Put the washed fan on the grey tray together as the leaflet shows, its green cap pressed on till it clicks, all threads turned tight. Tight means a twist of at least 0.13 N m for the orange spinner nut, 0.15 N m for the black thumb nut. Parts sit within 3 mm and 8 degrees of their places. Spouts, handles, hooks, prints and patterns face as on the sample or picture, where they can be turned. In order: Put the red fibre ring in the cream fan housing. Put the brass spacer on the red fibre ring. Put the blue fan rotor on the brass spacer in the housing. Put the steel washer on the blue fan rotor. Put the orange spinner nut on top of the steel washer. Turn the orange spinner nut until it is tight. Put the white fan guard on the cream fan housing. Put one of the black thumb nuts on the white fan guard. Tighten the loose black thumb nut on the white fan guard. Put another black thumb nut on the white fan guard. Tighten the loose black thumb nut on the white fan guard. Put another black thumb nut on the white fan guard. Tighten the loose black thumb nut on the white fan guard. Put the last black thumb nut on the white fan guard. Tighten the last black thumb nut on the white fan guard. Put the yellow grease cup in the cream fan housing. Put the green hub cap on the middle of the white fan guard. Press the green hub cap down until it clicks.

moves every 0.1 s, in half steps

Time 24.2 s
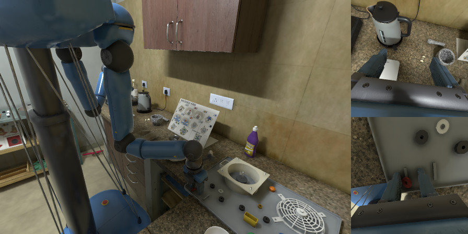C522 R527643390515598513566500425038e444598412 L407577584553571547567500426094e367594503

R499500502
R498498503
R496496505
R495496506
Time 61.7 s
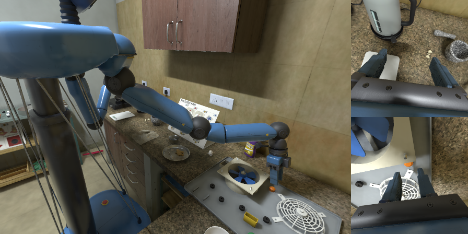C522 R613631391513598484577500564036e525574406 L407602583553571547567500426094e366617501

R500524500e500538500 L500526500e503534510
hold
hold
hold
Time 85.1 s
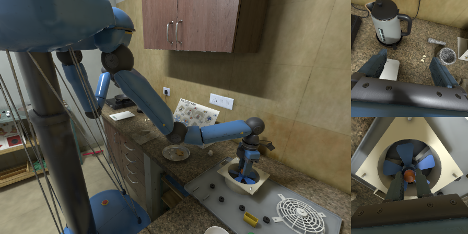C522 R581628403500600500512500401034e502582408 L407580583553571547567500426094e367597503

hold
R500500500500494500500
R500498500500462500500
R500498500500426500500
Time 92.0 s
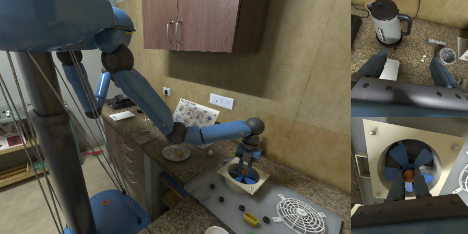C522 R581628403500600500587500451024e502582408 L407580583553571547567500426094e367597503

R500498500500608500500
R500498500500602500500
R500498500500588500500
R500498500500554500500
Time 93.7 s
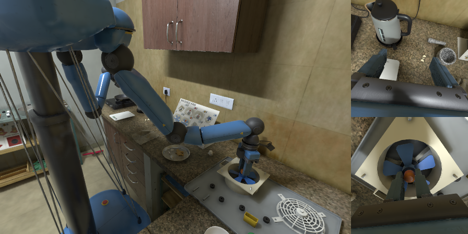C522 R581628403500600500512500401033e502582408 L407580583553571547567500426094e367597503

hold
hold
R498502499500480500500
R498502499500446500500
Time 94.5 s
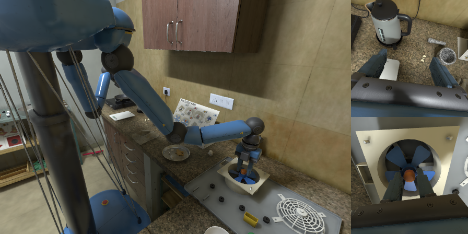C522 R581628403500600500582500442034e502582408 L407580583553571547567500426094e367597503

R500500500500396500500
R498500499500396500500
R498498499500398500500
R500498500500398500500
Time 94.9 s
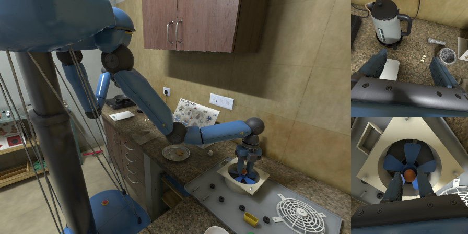C522 R581628403500600500599500516034e502582408 L407580583553571547567500426094e367597503

R500500500500396500500
R500500500500396500500
R500500500500398500500
R500498500498398499500
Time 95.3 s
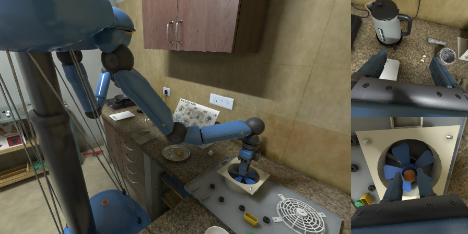C522 R581628403500600501566500575034e502582408 L407580583553571547567500426094e367597503

R500500500498398499500
R500500500500398500500
R500500500499396502500
R500498500499396502500
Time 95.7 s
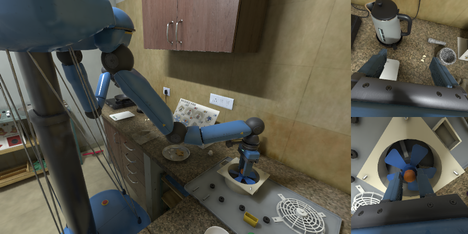C522 R581628403500600500484500599034e502582408 L407580583553571547567500426094e367597503

R500498500500402500500
R498500499500408500500
R498500499500432500500
R500500500500468500500
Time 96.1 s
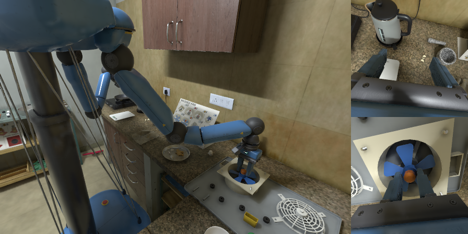C522 R581628403500600500432500574034e502582408 L407580583553571547567500426094e367597503

hold
hold
R500498500500502500495
hold
R500498500500500500495
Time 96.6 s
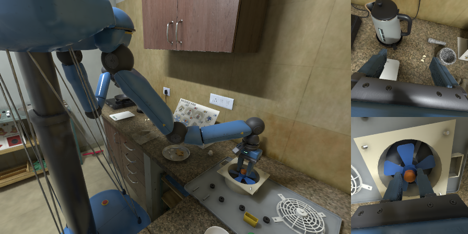C522 R581628403500600500432500573029e502582408 L407580583553571547567500426094e367597503

hold
R500500500500500500495
hold
R498500499500500500495
R498500499500500500495
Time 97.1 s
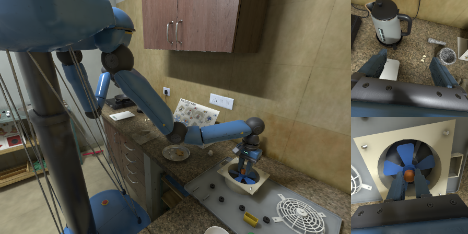C522 R581628403500600500432500573024e502582408 L407580583553571547567500426094e367597503

hold
R500500500500500500495
R500500500500518500504
R500500500500550500500
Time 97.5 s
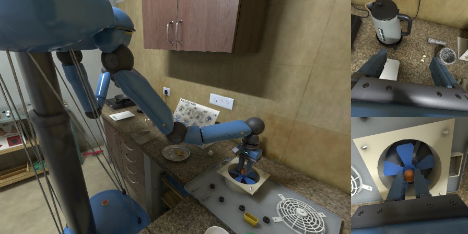C522 R581628403500600500436500577023e502582408 L407580583553571547567500426094e367597503

R498500499500576500500
R498500499500588500500
R498500499500594500500
R498500499500596500500
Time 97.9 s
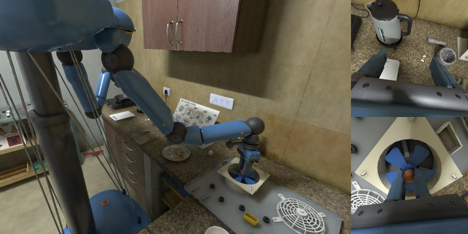C522 R581628403500600500494500600023e502582408 L407580583553571547567500426094e367597503

R500500500500596500500
R500500500500596500500
R500500500500592500500
R498500499500586500500
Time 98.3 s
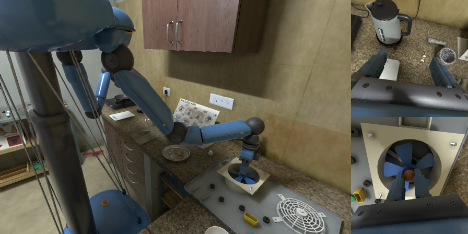C522 R581628403500600500561500579023e502582408 L407580583553571547567500426094e367597503

R498500499500562500500
R498500499500528500500
R498500499500508500500
hold
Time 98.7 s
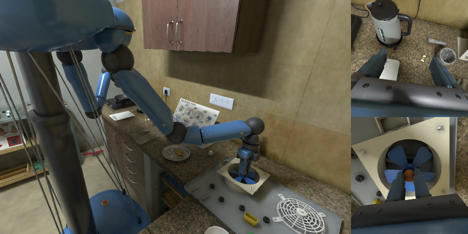C522 R581628403500600500581500558023e502582408 L407580583553571547567500426094e367597503

hold
R500500500500532500500
R500500500500566500500
R500500500500582500500
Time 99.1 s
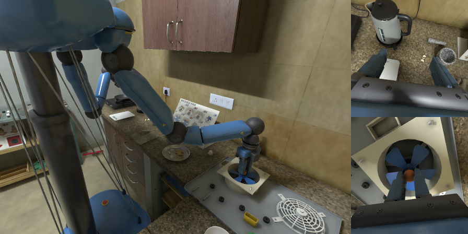C522 R581628403500600500593500537023e502582408 L407580583553571547567500426094e367597503

R500500500500588500500
R498500499500586500500
R498500499500574500500
R498500499500546500500
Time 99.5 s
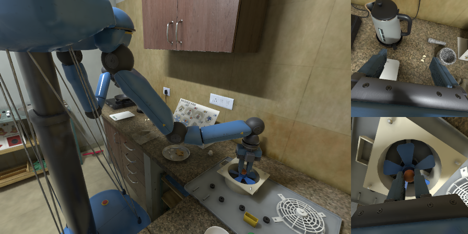C522 R581628403500600500598500482023e502582408 L407580583553571547567500426094e367597503

hold
hold
hold
R500498500500532500500
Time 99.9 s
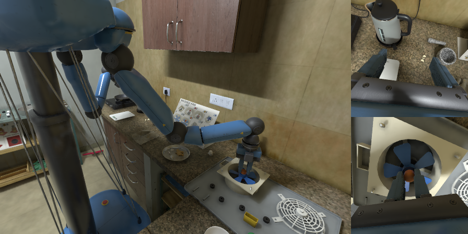C522 R581628403500600500595500469023e502582408 L407580583553571547567500426094e367597503

R500498500500566500500
R500498500500582500500
R500498500500588500500
R500498500500586500500
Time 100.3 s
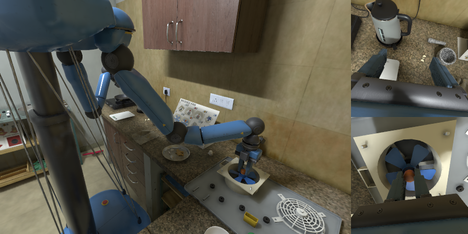C522 R581628403500600500562500422023e502582408 L407580583553571547567500426094e367597503

R500498500500576500500
R498498499500546500500
hold
hold
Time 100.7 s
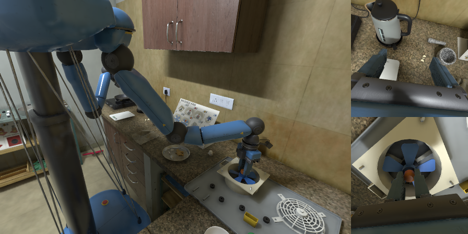C522 R581628403500600500531500405023e502582408 L407580583553571547567500426094e367597503

hold
R500498500
R500498500500500500510
hold
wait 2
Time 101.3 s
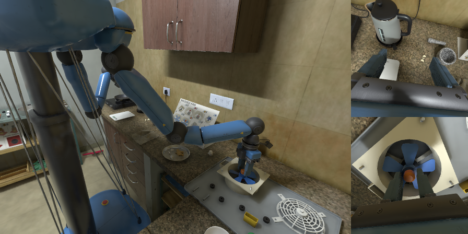C522 R581628403500600500531500405033e502582408 L407580583553571547567500426094e367597503

hold
hold
R500500500500494500500
R500500500500464500500
R500500500500430500500
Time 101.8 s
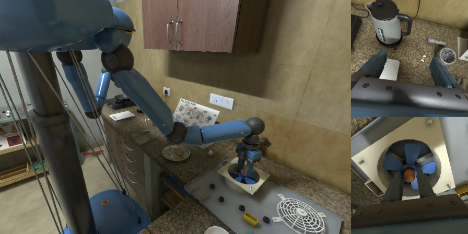C522 R581628403500600500541500409033e502582408 L407580583553571547567500426094e367597503

R498500499500410500500
R498500499500402500500
R500500500500398500500
R500498500500396500500
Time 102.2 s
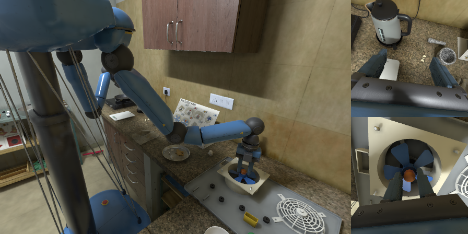C522 R581628403500600500595500469033e502582408 L407580583553571547567500426094e367597503

R500498500500398500500
R500500500500398500500
R500500500500396500500
R500500500500398500500
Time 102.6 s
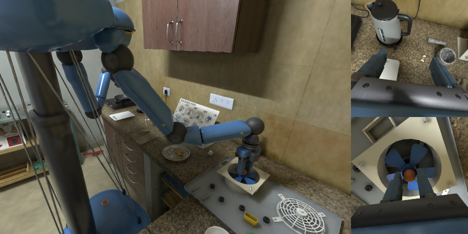C522 R581628403500600500590500544033e502582408 L407580583553571547567500426094e367597503

R500500500500398500500
R500500500500398500500
R498498499500396500500
R498498499500396500500
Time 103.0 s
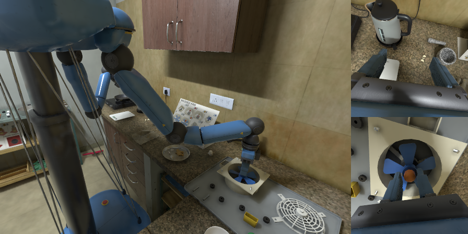C522 R581628403500600500532500595033e502582408 L407580583553571547567500426094e367597503

R500500500500398500500
R500500500500398500500
R500498500498398499500
R500498500498398499500
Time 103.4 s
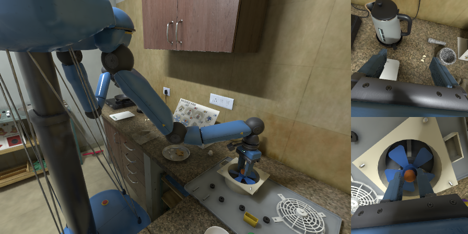C522 R581628403501600500457500590033e502582408 L407580583553571547567500426094e367597503

R500500500499404502500
R500500500499418502500
R500500500500450500500
hold
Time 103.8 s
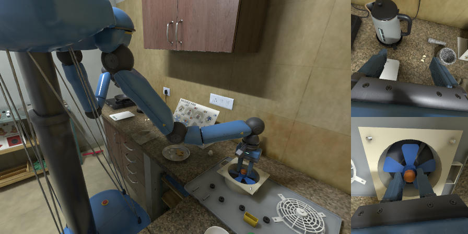C522 R581628403500600500419500559033e502582408 L407580583553571547567500426094e367597503

hold
R500498500500500500495
hold
R500500500500500500495
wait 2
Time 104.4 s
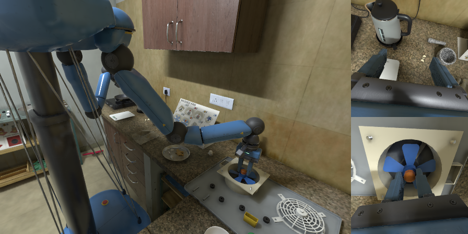C522 R581628403500600500419500559028e502582408 L407580583553571547567500426094e367597503

R500498500500500500495
hold
R500500500500500500495
hold
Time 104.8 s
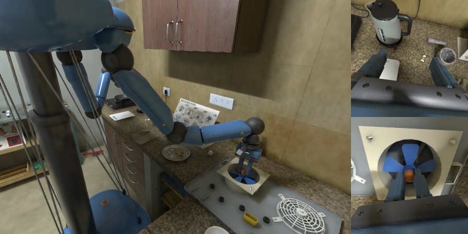C522 R581628403500600500419500559025e502582408 L407580583553571547567500426094e367597503

R500500500500500500495
hold
R500500500500500500495
R500500500500506500504
R500500500500532500500
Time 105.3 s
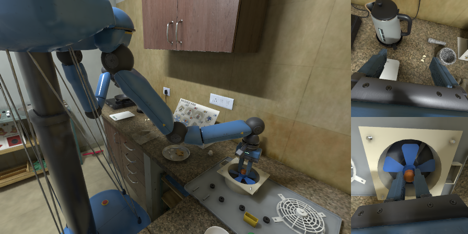C522 R581628403500600500420500560024e502582408 L407580583553571547567500426094e367597503

R500500500500560500500
R500500500500578500500
R500500500500586500500
R500500500500588500500
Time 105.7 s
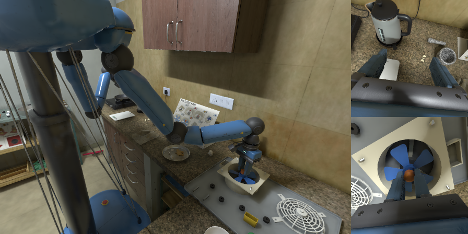C522 R581628403500600500455500589024e502582408 L407580583553571547567500426094e367597503

R500500500500588500500
R500500500500588500500
R500500500500588500500
R500500500500582500500
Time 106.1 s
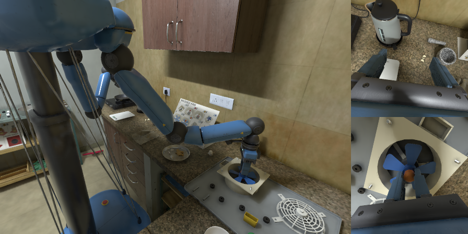C522 R581628403500600500528500596024e502582408 L407580583553571547567500426094e367597503

R500500500500572500500
R500500500500542500500
R500500500500514500500
hold
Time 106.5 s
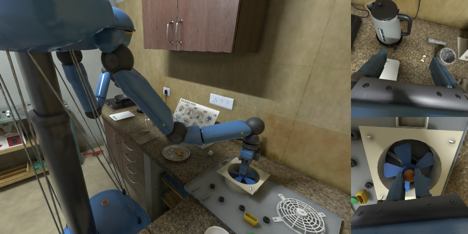C522 R581628403500600500559500581024e502582408 L407580583553571547567500426094e367597503

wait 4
R500502500
hold
hold
R500502500500532500500
R500502500500564500500
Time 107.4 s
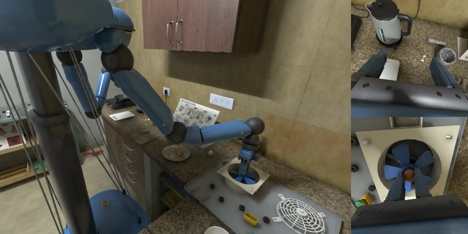C522 R581628403500600500571500570024e502582408 L407580583553571547567500426094e367597503

R500502500500580500500
R500502500500586500500
R500502500500588500500
R500502500500588500500
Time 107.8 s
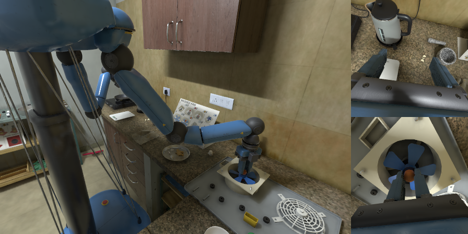C522 R581628403500600500599500514024e502582408 L407580583553571547567500426094e367597503

R500502500500590500500
R500502500500590500500
R500502500500584500504
R498500499500574500500
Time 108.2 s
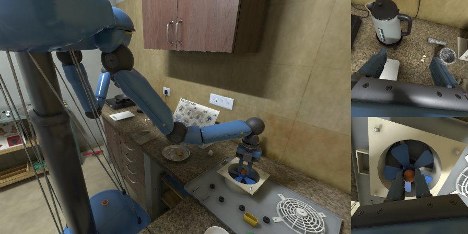C522 R581628403500600500588500453024e502582408 L407580583553571547567500426094e367597502

R498500499500546500500
hold
hold
R500500500500502500504
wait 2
